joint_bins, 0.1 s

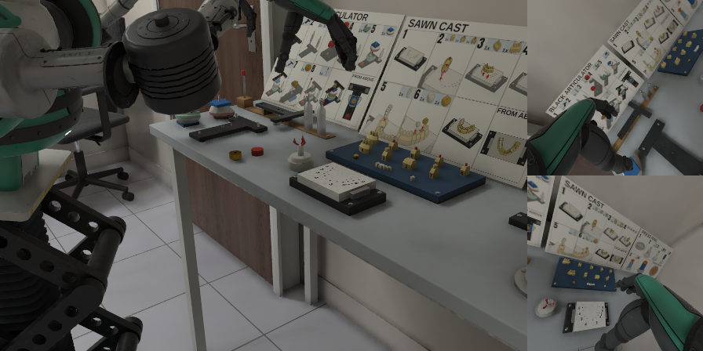R joints 100 20 -69 95 -124 99 -114, 550 8 240, 0 0 -100, 100 0 0, 96, tips 15 -12 123, 21 106 124, 4 106 125, -13 107 122, -28 104 102. L joints -13 74 56 120 77 -92 22, 415 442 242, 0 0 -100, -99 -12 0, 79, tips 15 1 124, 24 -90 125, 6 -95 125, -10 -40 66, -22 -39 60. Torso joints 209. Base. Camera 400 -904 428, 5 92 -39, 100 -8 -5

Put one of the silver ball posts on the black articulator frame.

128 128 128 128 128 128 128 255 128 128 128 128 128 128 128 128 128 128 128 128 128 128 128 123 147 113 124 119 141 161 153 128 125 128 128 132 128 128 131 128 128 128 128 128 128 128 128 128 128 128
